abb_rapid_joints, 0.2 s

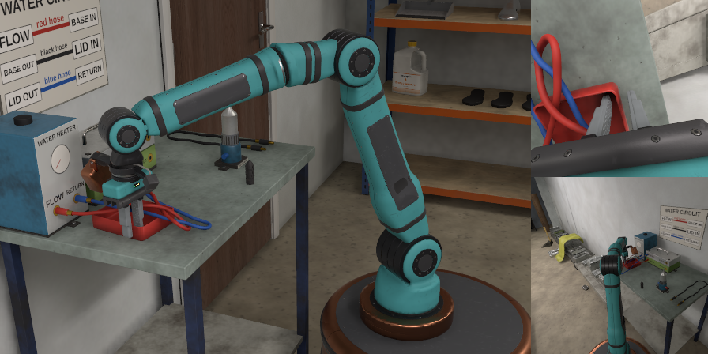R joints -31 16 88 0 77 58, 702 390 29, -1 0 -100, 44 90 0, 25. Camera 277 1779 721, 9 -92 -38, -100 -9 -2
MoveAbsJ [-31.3,15.6,87.9,0.1,76.6,57.6], vmax, fine, tool0;
g_MoveTo 25.3;

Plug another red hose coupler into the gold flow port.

MoveAbsJ [-31.3,15.6,88.1,0.1,76.2,57.6], vmax, fine, tool0;
